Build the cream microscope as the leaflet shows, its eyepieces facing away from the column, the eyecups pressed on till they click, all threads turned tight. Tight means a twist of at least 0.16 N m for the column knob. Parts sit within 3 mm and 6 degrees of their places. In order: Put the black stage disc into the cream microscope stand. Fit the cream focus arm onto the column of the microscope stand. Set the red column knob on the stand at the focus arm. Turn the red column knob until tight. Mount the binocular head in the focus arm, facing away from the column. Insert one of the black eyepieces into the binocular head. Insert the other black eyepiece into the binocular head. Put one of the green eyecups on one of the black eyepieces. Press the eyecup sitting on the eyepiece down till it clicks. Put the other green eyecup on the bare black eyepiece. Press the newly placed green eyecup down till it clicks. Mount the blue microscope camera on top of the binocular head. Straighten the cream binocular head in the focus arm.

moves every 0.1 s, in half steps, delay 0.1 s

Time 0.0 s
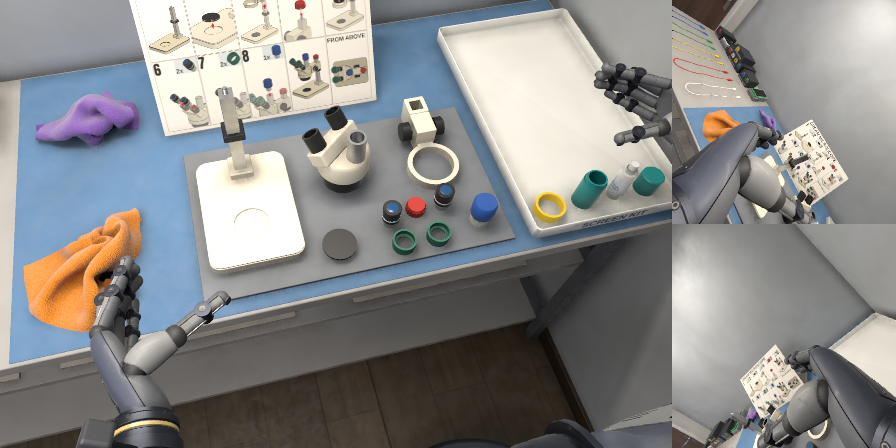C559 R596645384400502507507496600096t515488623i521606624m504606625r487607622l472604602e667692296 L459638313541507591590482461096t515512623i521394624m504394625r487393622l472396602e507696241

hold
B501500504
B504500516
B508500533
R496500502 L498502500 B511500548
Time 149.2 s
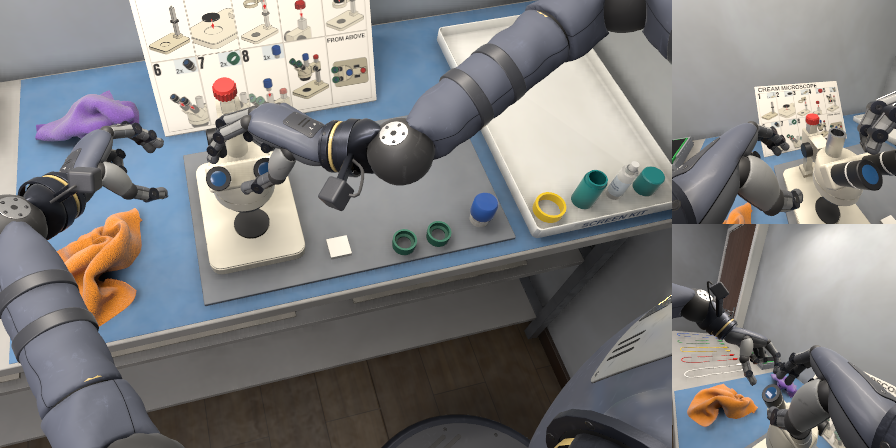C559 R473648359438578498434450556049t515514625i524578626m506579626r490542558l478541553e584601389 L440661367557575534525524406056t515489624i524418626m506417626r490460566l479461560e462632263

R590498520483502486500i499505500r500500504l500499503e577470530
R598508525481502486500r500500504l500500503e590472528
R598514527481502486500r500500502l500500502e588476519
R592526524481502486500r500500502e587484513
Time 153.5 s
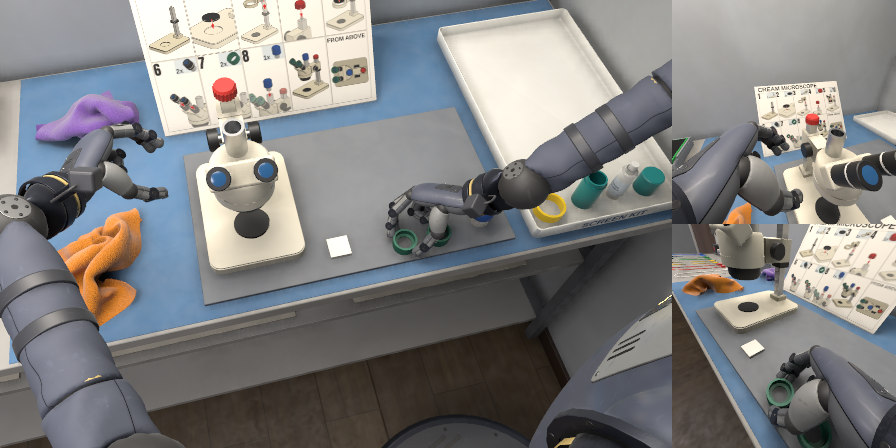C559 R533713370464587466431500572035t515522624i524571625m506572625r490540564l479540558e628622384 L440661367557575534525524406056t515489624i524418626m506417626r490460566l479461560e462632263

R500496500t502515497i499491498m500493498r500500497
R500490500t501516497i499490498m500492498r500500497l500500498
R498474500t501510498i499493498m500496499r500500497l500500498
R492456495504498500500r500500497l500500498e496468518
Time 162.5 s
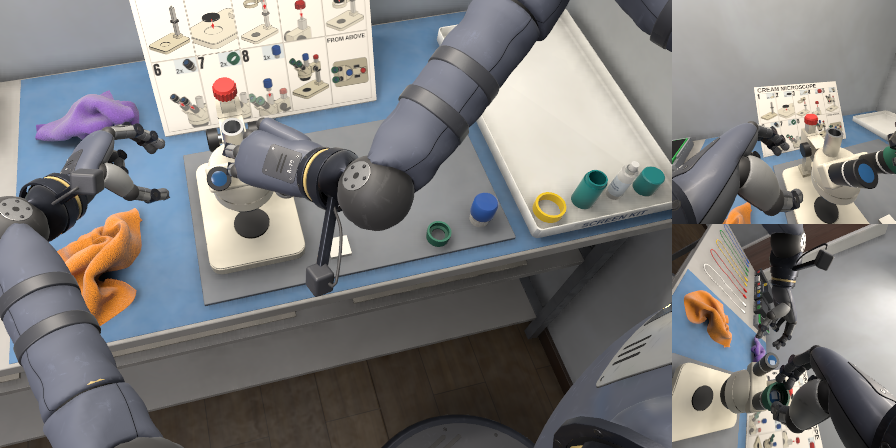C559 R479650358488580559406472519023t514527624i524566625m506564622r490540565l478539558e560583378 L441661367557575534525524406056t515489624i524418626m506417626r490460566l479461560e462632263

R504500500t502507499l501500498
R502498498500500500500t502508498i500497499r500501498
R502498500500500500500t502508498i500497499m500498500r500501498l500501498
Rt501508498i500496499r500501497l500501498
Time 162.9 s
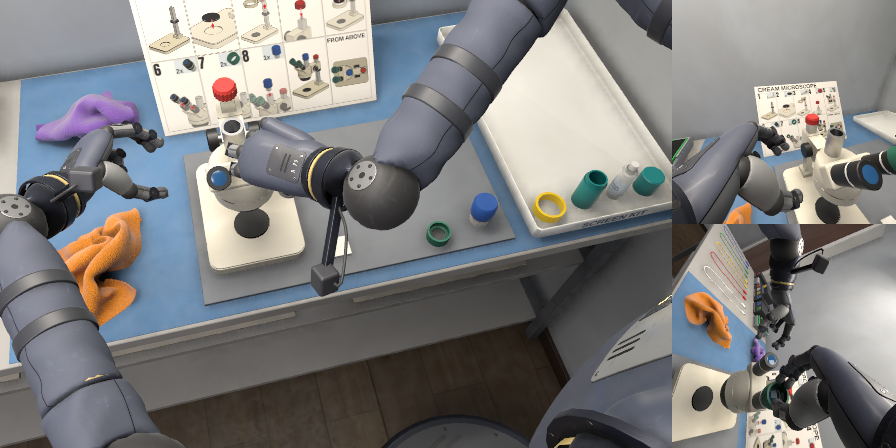C559 R480650358487580559406471519015t515534622i523564624m506564624r490541562l479540556e560582378 L441661368557575534525524406056t515489624i524418626m506417626r490460566l479461560e462632263

Rt500493502i500503501m501503502r500500502l500499503
Rm501504502r500501503l501498503
Ri500504501m501505502
Ri500501500r500500502l500500501
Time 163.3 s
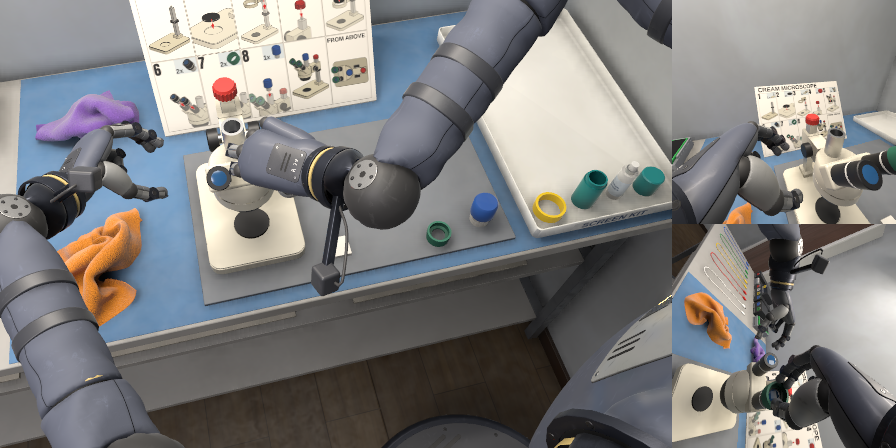C559 R480649358487580559406471519023t515528624i523567625m507566625r490542564l479538558e560582378 L441661367557575534525524406056t515489624i524418626m506417626r490460566l479461560e462632263

R500500500
Ri500499500l500501501
R500500502r500499501
hold
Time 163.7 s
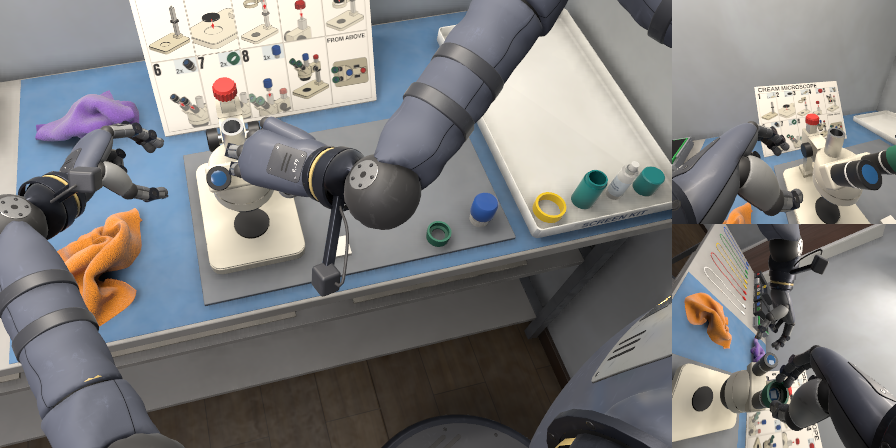C559 R480649358487580559406471519025t515527624i523567625m507567626r490541565l479539559e561582378 L440661367557575534525524406056t515489624i524418626m506417626r490460566l479461560e462632263

Rm500502500
Rm499501500
hold
Rm500499500
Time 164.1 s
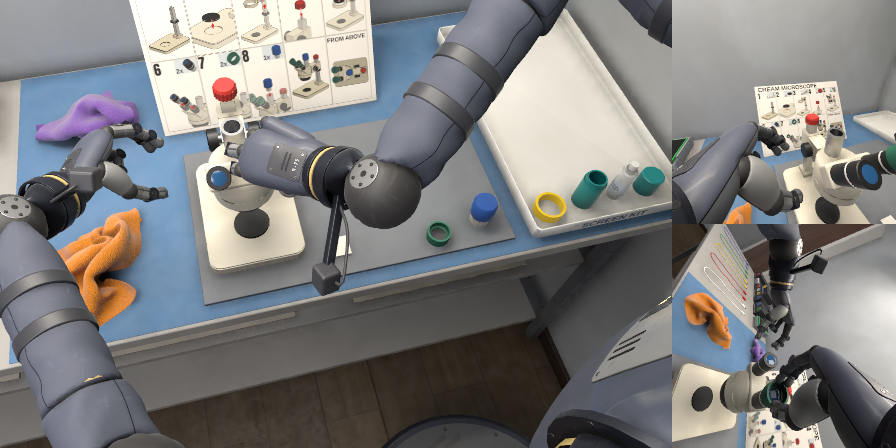C559 R480649358487580558406471519025t515527624i523566625m506568626r490540566l479539560e561582378 L440661367557575534525524406056t515489624i524418626m506417626r490460566l479461560e462632263

Rt500492500i500509500m500507500
Rt500484500i500520500m500518500
R500500500t500484500i500519500m500521499
Ri500509500m500512499
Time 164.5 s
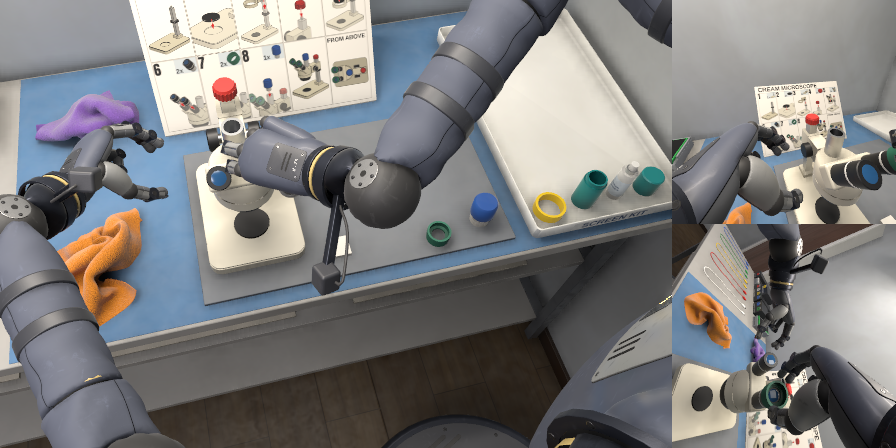C559 R480649358487580558406471519054t515514625i524583626m506584625r490540566l479539560e561582378 L440661367557575534525524406056t515489624i524418626m506417626r490460566l479461560e462632263

Ri500501500m500501500
hold
R502496496i500499500m500497501
R503490492m500498500
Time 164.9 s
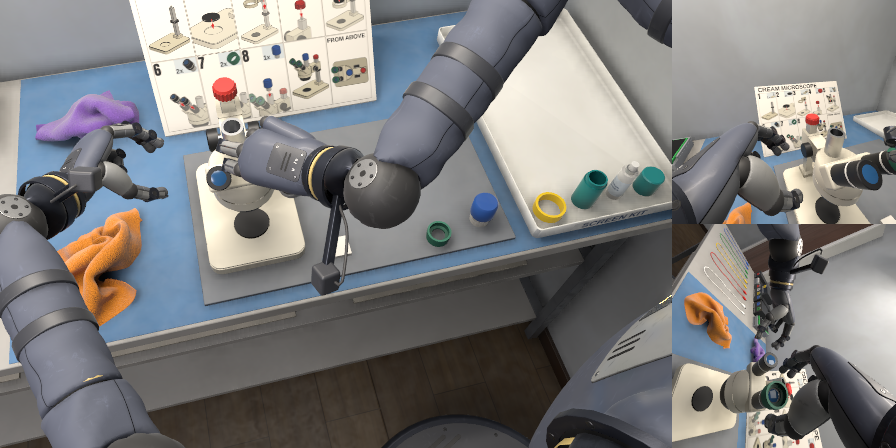C559 R480649358487580558406471519060t515510624i523585626m506585626r490540566l479539560e561582378 L440661367557575534525524406056t515489624i524418626m506417626r490460566l479461560e462632263

R511482489498500500500
R526478485494500501500
R550482487486500501500
R577494496476498499500e564490543
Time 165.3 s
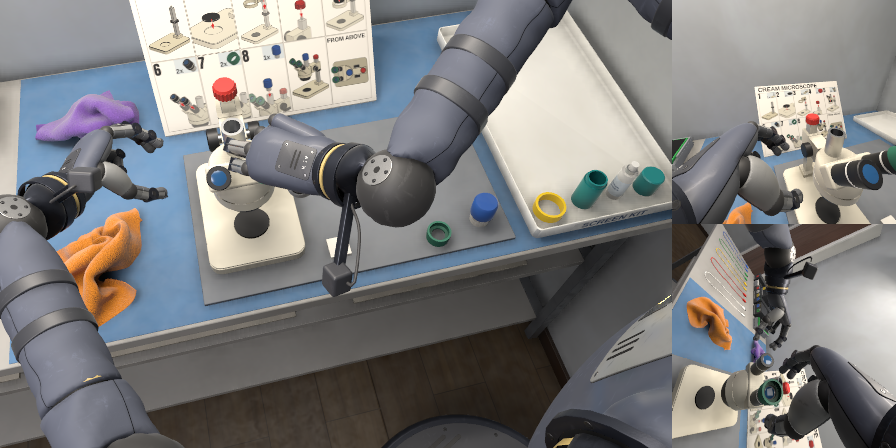C559 R486645355487583554406472520059t515510624i523584626m506584625r490540566l479539560e564580381 L440661367557575534525524406056t515489624i524418626m506417626r490460566l479461560e462632263

R598504508470498501500e595496556
R607512515466498500500e616502559
R607524517464498500500e629512552
R598534521462498500500
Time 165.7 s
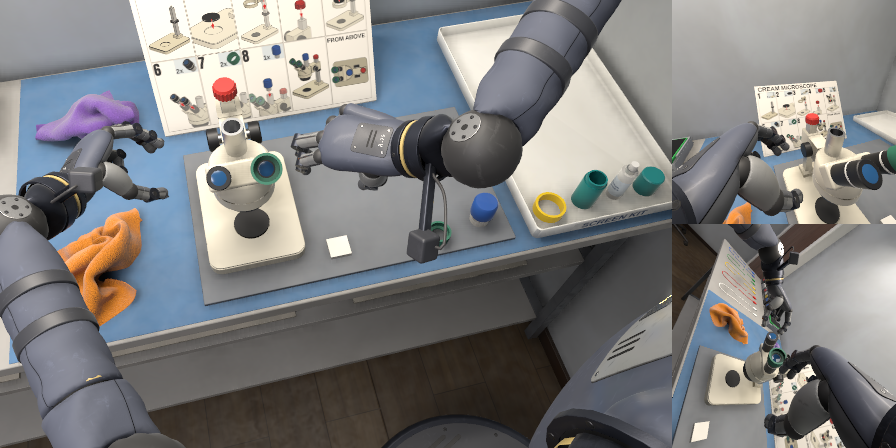C559 R508648356485594532406476525059t515510624i523584626m506584625r490540566l479539560e588581393 L441661368557575534525524406056t515489624i524418626m506417626r490460566l479461560e462632263

R588550527462498498500
R575566536462498498500
R566580543460498500500e623526501
R561584547460498500500
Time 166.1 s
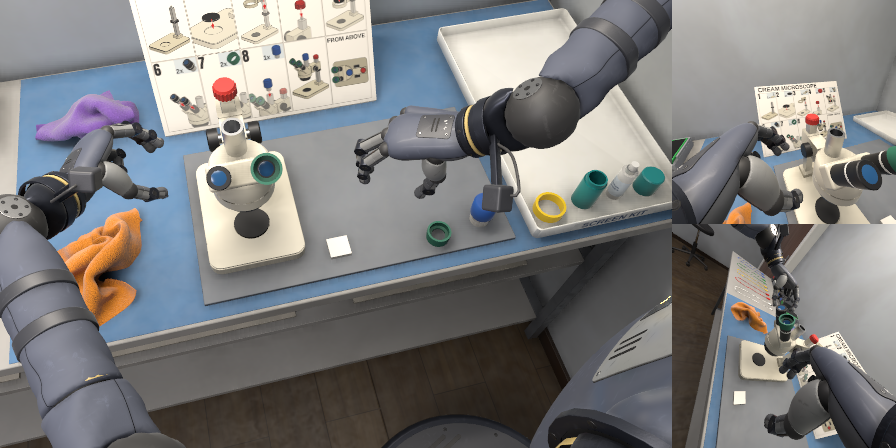C559 R525662362485599503405485529059t515510624i523584626m506584625r490540566l479539560e617587396 L441661367557575534525524406056t515489624i524418626m506417626r490460566l479461560e462632263

R559586547462496500500
R560586545462496500500
R560588545462498500500
R558588544462498502500
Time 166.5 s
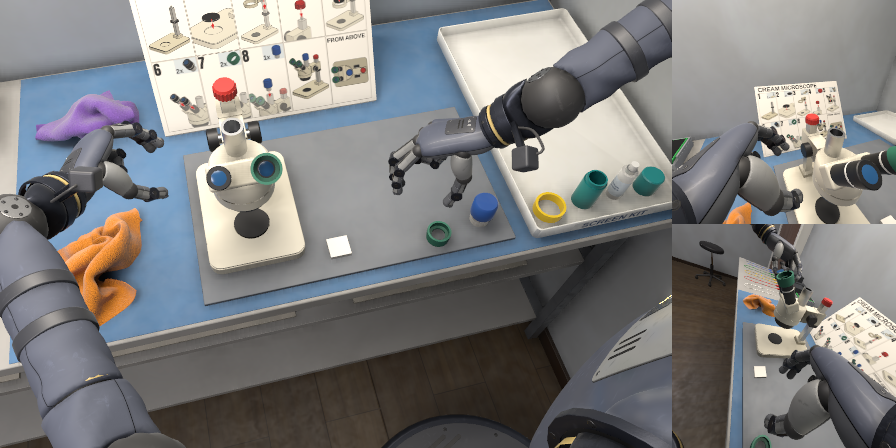C559 R538681371485596475405493530059t515510624i523584626m506584625r490540566l479539560e632591393 L441661367557575534525524406056t515489624i524418626m506417626r490460566l479461560e462632263

R552586540464498502500
R541580531470498501500
R528568517480498500500
R514550503490498499500
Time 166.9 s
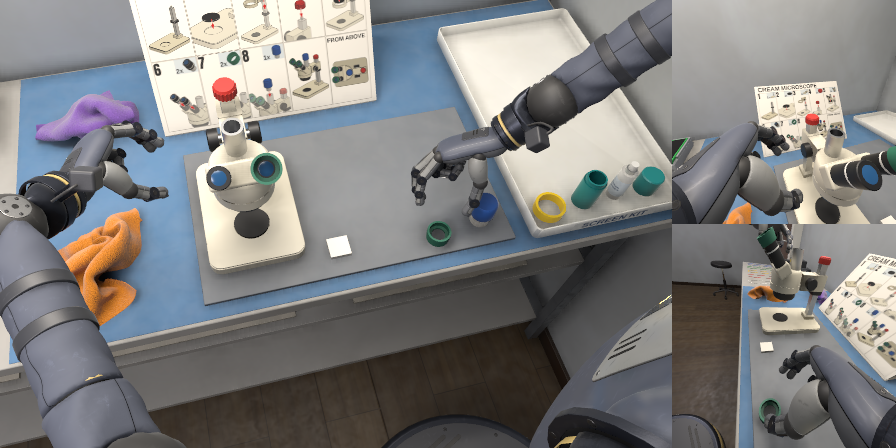C559 R548698378485588454404499529059t515510624i523584626m506584625r490540566l479539560e626595394 L440661368557575534525523406056t515489624i524418626m506417626r490460566l479461560e462632263

R504530496496500500500
R500512496
hold
hold
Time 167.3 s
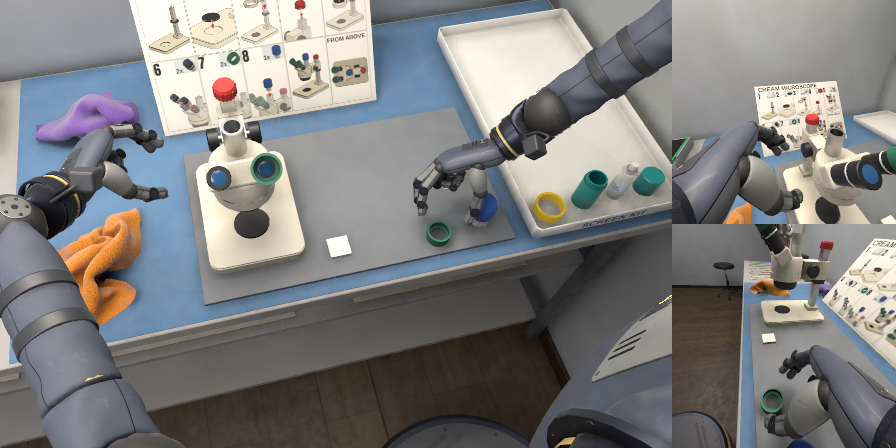C559 R548702377485587452404500529059t515510624i523584626m506584625r490540566l479539560e625598394 L441661367557575534525524406056t515489624i524418626m506417626r490460566l479461560e462632263

hold
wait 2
R500498500
hold
hold
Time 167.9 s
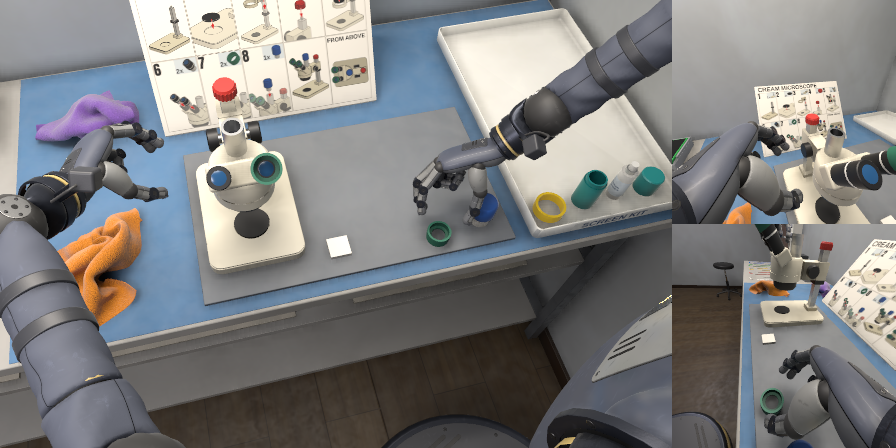C559 R548702377485587452404500529059t515510624i523584626m506584625r490540566l479539560e625598394 L441661367557575534525524406056t515489624i524418626m506417626r490460566l479461560e462632263

hold
R498510496
R497522494
R497534492
R497538490
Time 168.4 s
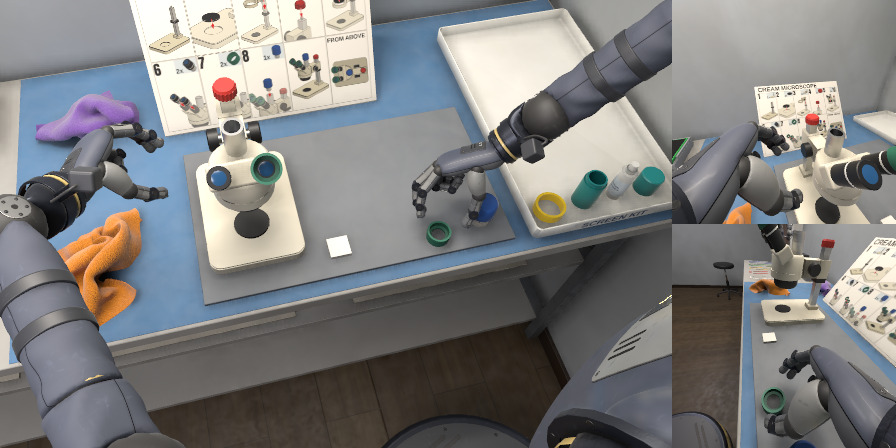C559 R548705376485587452404500529059t515510624i523584626m506584625r490540566l479539560e624602393 L441661367557575534525524406056t515489624i524418626m506417626r490460566l479461560e462632263

R499536490498500500500
R499526494
R498518496
R498510498
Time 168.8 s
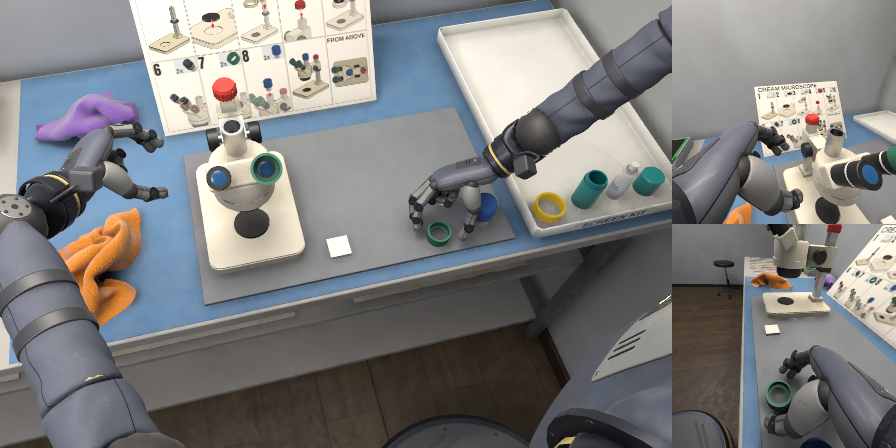C559 R547712374485586451404500529059t515510624i523584626m506584625r490540566l479539560e622607392 L441661367557575534525524406056t515489624i524418626m506417626r490460566l479461560e462632263

hold
hold
Rt500504500i500496500m500496500
Rt500512500i500489500m500488500
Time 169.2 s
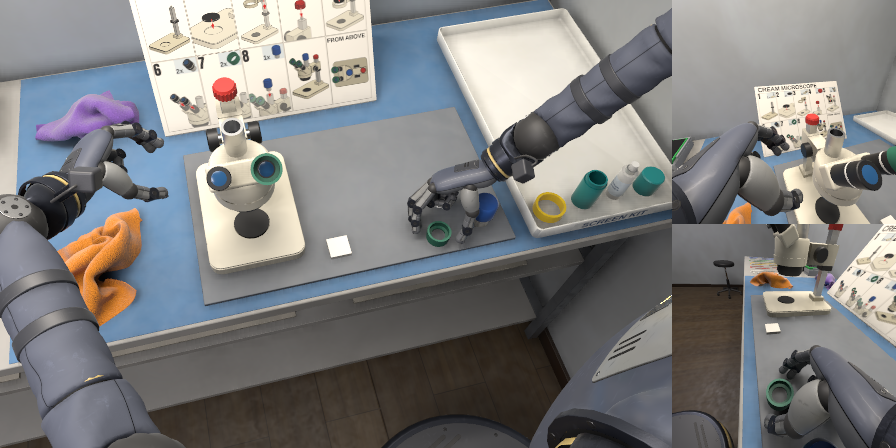C559 R547713374485586452404500529058t515510624i523583626m506583625r490540566l479539560e622608391 L441661367557575534525524406056t515489624i524418626m506417626r490460566l479461560e462632263

Ri500488500
Rt500511500i500488500m500488500
Rt500510500i500492500m500489500
Rt500499500i500498500m500499500
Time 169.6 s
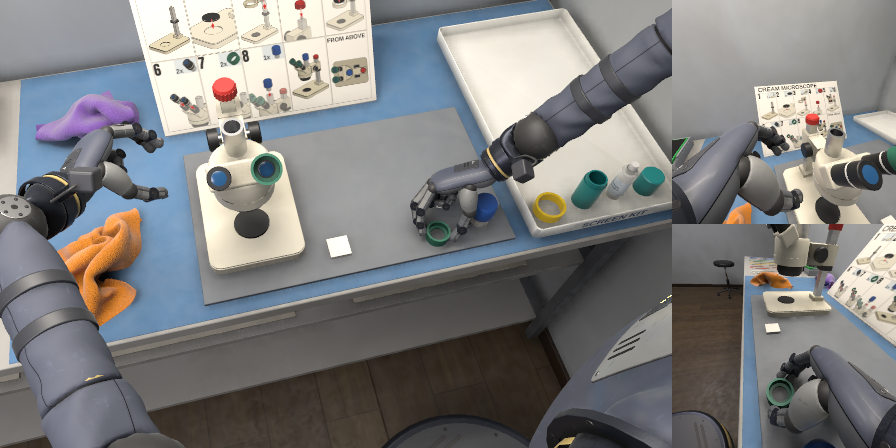C559 R547713374485586452404500529036t515520625i524571626m507571626r490540566l479539560e622608391 L440661367557575534525524406056t515489624i524418626m506417626r490460566l479461560e462632263

R502502498t501506498i499496498m499498498r500500499l500500499
Rt501514496i499493498m499495497r500500497l500500497
Rt502520495i499491497m499492497
R500496500t501518496i499490498r500500497l501501497
R500488500t501512498i499492499m500494499r500500497l501501498
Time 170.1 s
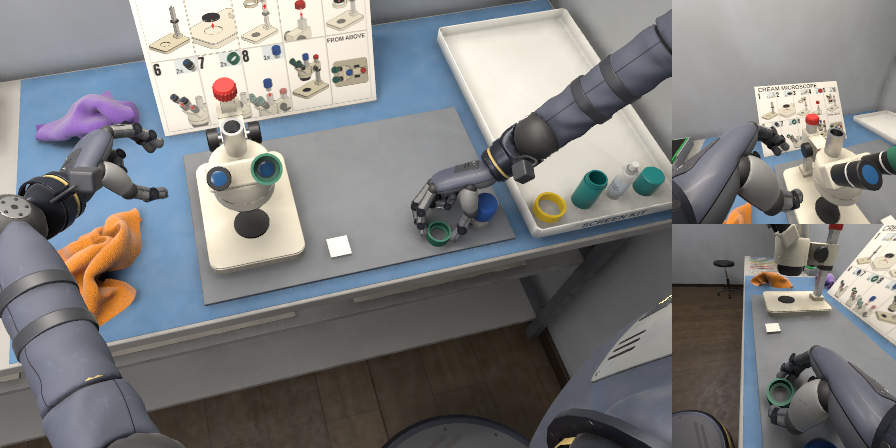C559 R547713374485586452404500529034t515522624i524571625m506571625r490540563l479539557e623608391 L440661367557575534525524406056t515489624i524418626m506417626r490460566l479461560e462632263

R494472497502500500500l501501498
R488456495504502500500r500500497l500500498
R473438487508504503500l500500498
R458426479512504505500r500501497l500500498
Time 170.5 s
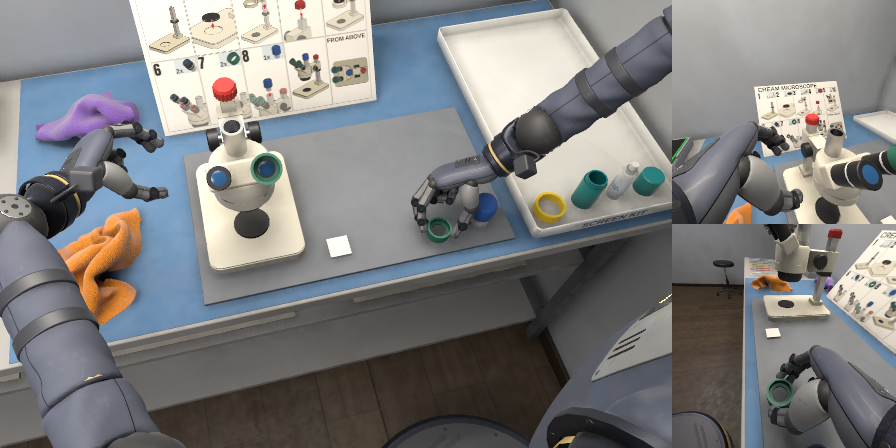C559 R545706374485587454405499531035t515521624i524571626m506571625r491540560l479540554e626603392 L440661368557575534525524406056t515489624i524418626m506417626r490460566l479461560e462632263

R445420472513504505500
R437420469515506506500r499501498l500501498
R433420467517506508500e507516495
R433420467517506508500
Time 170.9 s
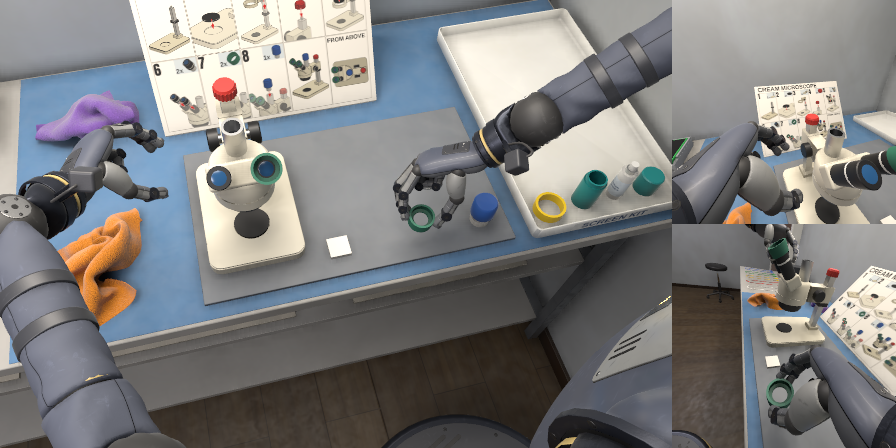C559 R533689368479591464406492534035t515521624i524571626m506571625r490541557l479541552e630603391 L441661367557575534525524406056t515489624i524418626m506417626r490460566l479461560e462632263

R431420467517506508500r500501499l500501499
R431420467517506506500
R431420467519508506500
R431420467519508508500
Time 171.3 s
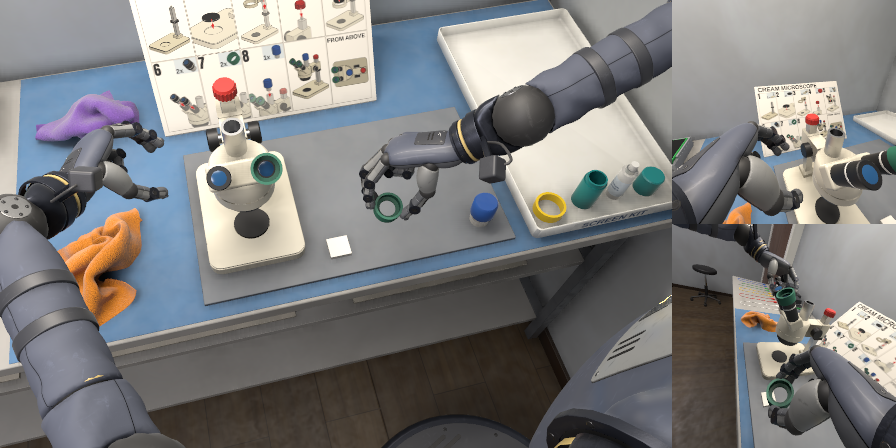C559 R518671361473594478408482536035t515521624i524571626m506571625r490542556l478542551e622605392 L441661367557575534525524406056t515489624i524418626m506417626r490460566l479461560e462632263

R433420467517506508500e427492506
R433422469517506508500
R431426469517506508500
R427432470517506506500
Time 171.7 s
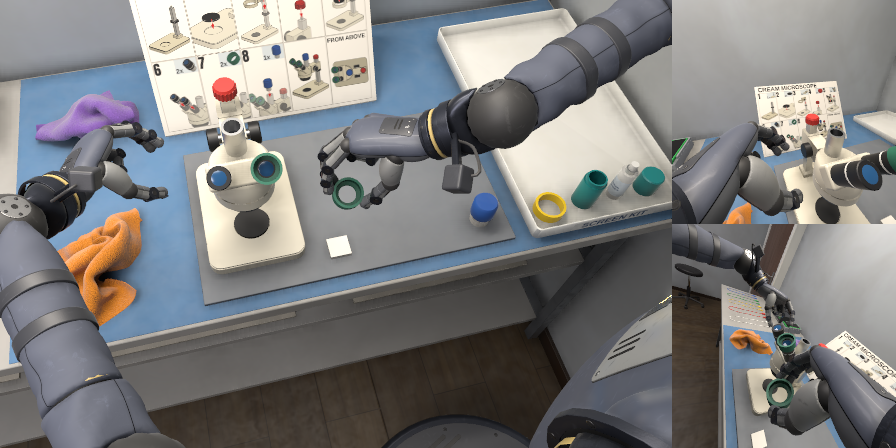C559 R502654355467594492412472538035t515521624i524571626m506571625r490542556l478542551e605604393 L441661367557575534525524406056t515489624i524418626m506417626r490460566l479461560e462632263

R418448479517506506500e399486485
R409468486515506506500e402488479
R402486494515506506500e405498470
R400498499513504505500t501514497i499492498r500501500e413506465
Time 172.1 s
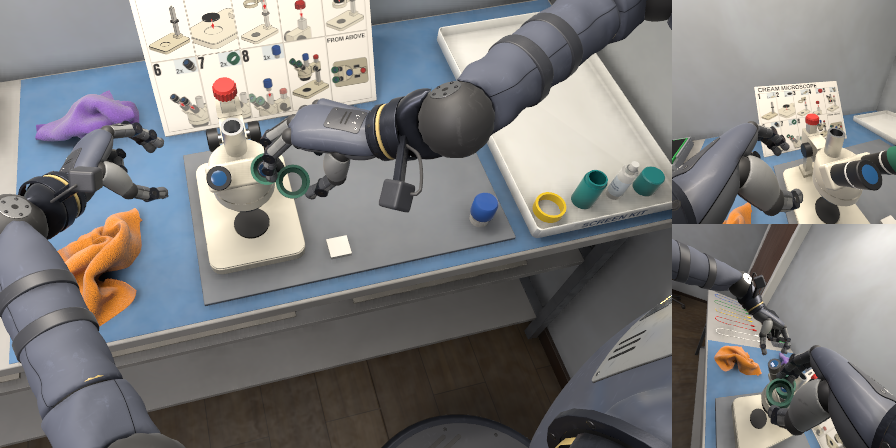C559 R484644351463593505415464538035t515521624i524571626m506571625r490542556l478542551e584602389 L440661367557575534525524406056t515489624i524418626m506417626r490460566l479461560e462632263

R415510507512504505500t501516497i499491498m500494498e433510467
R436518513508504505500t502518496i499490498m500493498e455512473
R462520516506502503500t502519496m500492498
R484518514
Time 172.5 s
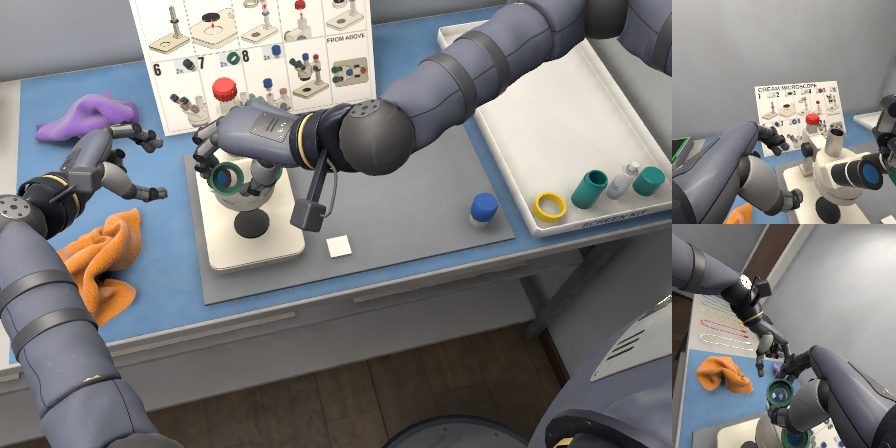C559 R466646353461591513417459537034t515521624i524570626m506570625r490543556l478542551e573604383 L440661367557575534525524406056t515489624i524418626m506417626r490460566l479461560e462632263

R497510508t501516497i499491498m500494499
R502504502t501513497i499492498m500495498
hold
Rm500495498
